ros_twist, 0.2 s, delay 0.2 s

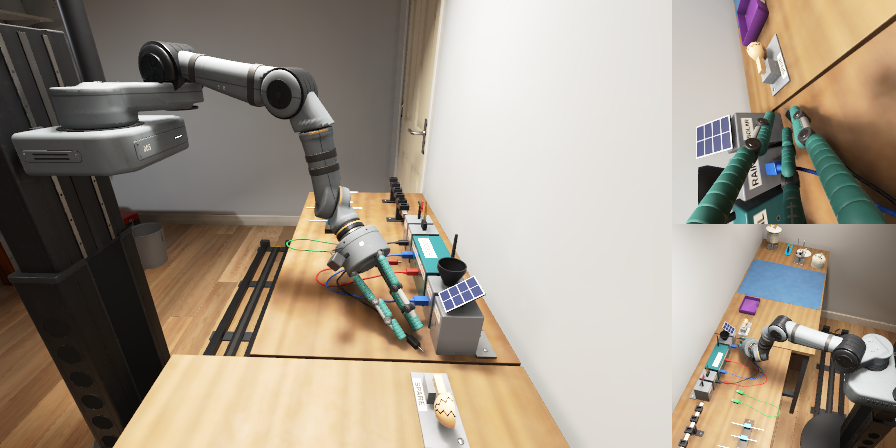R 690 -206 35, 51 -64 -57, -85 -32 -41, 29. Base. Camera 577 -666 457, -4 90 -42, 100 5 -1

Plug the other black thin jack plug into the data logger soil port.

twist: {linear: {x: 0.000, y: -0.002, z: -0.002}, angular: {x: 0.00, y: 0.00, z: 0.00}}
gripper: {position: 0.029}
cmd_vel: {linear: {x: 0.000, y: 0.000}, angular: {z: 0.00}}
